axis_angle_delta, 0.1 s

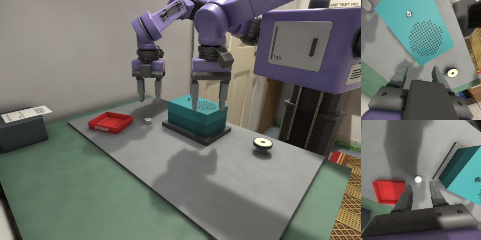R 613 -164 101, 1 0 -100, -80 60 0, 44. L 525 30 126, 0 0 -100, -87 50 0, 63. Base. Camera 866 448 325, -47 -78 -42, -86 51 2

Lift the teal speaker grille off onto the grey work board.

right position: -3.9 0.6 4.2; rotation: 0.01 0.02 1.00 2.5; gripper: 6.2
left position: 0.0 0.0 0.0
base: 0.0 0.0 0.0
